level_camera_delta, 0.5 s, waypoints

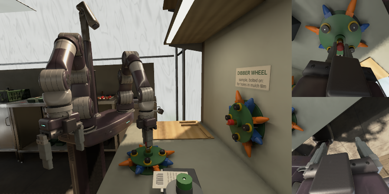R -255 226 407, 0 100 -1, -43 0 -91, 94. L -4 306 628, 0 100 1, -47 0 88, 24. Base. Camera 403, -1 15 99, 100 4 0

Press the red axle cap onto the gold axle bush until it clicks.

R500500500 L499507499499500500476 B500500500
